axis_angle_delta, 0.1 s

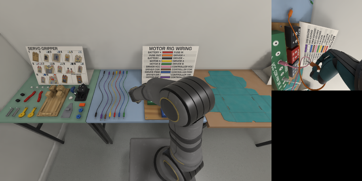R 453 10 176, 10 -85 -51, 99 6 10, 1, tips 16 30 90, 15 47 91, 5 38 52. Base. Head 0 52. Camera 15 159 703, 62 0 -79, 0 -100 0

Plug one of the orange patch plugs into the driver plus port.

position: 0.1 -1.2 -5.2; rotation: -0.35 0.05 -0.94 2.5; gripper: 0.0; thumb: 0.2 1.8 -1.1; index: 0.4 -1.5 -1.0; middle: 0.0 0.0 0.0
base: 0.0 0.0 0.0
